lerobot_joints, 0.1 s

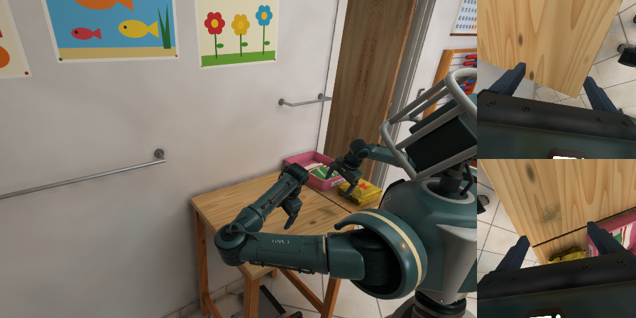R joints 72 51 -63 121 68 -100 -26, 451 -203 168, 33 -2 -94, 94 -1 33, 100. L joints 74 41 -67 123 67 -101 -17, 434 139 162, 33 -1 -94, -94 1 -33, 100. Torso joints 412. Base. Camera -155 694 762, 76 -49 -43, -54 -84 1
{"right_j1.pos": 71.9, "right_j2.pos": 50.6, "right_j3.pos": -63.3, "right_j4.pos": 121.3, "right_j5.pos": 67.9, "right_j6.pos": -99.5, "right_j7.pos": -26.2, "right_grip.pos": 91, "left_j1.pos": 73.6, "left_j2.pos": 41.3, "left_j3.pos": -67.2, "left_j4.pos": 122.7, "left_j5.pos": 66.7, "left_j6.pos": -101.1, "left_j7.pos": -17.3, "left_grip.pos": 91, "t1.pos": 411.7, "forward.pos": 0.0, "left.pos": 0.0, "turn_left.pos": 0.0}

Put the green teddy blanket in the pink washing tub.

{"right_j1.pos": 71.9, "right_j2.pos": 48.0, "right_j3.pos": -63.8, "right_j4.pos": 126.5, "right_j5.pos": 68.0, "right_j6.pos": -102.5, "right_j7.pos": -19.2, "right_grip.pos": 91, "left_j1.pos": 73.7, "left_j2.pos": 42.2, "left_j3.pos": -66.7, "left_j4.pos": 124.7, "left_j5.pos": 67.1, "left_j6.pos": -101.6, "left_j7.pos": -16.3, "left_grip.pos": 91, "t1.pos": 411.7, "forward.pos": 0.0, "left.pos": -0.1, "turn_left.pos": 0.0}
